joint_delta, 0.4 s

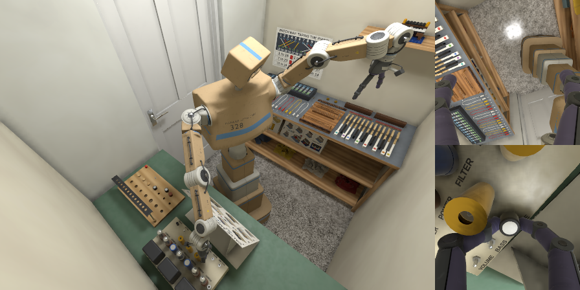R joints 74 24 -139 21 -49 43 -35, 463 -472 76, -3 2 -100, -81 59 3, 17, tips 0 -15 144, 0 19 146. L joints 148 2 147 45 -45 113 -163, 387 439 646, 0 0 -100, 0 -100 0, 126, tips 0 75 146, 0 -74 147. Torso joints 628. Base. Camera 798 -488 1227, -61 27 -74, 47 88 -7

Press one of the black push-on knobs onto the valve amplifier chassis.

R519520556536454447460485t500534478i500448462 L504499499504499499498500 B500500500
